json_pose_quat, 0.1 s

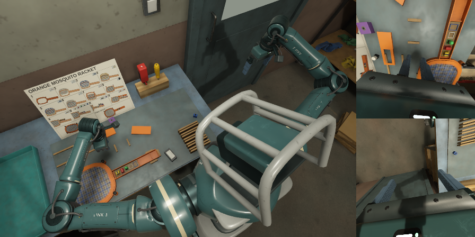R 382 -398 325, 0 0 -100, 0 100 0, 110. L 440 349 117, 0 0 -100, -98 18 0, 25. Base. Camera 28 225 989, 38 -25 -89, -48 -88 3
{"right": {"position": [0.382, -0.398, 0.325], "rotation": [0.000, 0.000, 1.000, 0.000], "gripper": 0.110}, "left": {"position": [0.440, 0.349, 0.117], "rotation": [0.003, 0.641, -0.768, 0.000], "gripper": 0.025}, "base": [0.000, 0.000, 0.000]}

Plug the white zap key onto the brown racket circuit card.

{"right": {"position": [0.381, -0.398, 0.325]}, "left": {"position": [0.492, 0.362, 0.113], "rotation": [-0.003, 0.611, -0.792, -0.001]}}
